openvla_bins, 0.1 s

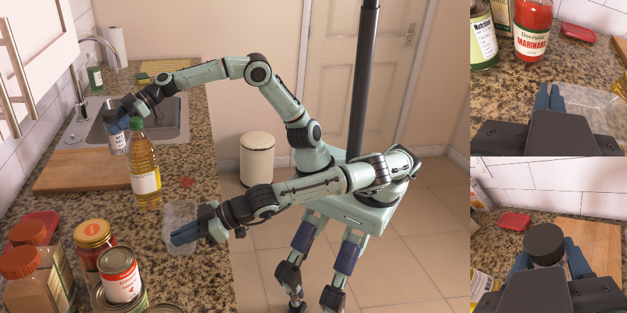R -392 -96 1145, -74 63 -23, -57 -42 70, 52. L -138 196 870, -89 42 16, -13 -58 80, 6. Camera 689, -1 -85 -52

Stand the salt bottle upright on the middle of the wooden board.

115 132 132 128 133 130 114 128 128 128 128 128 128 0
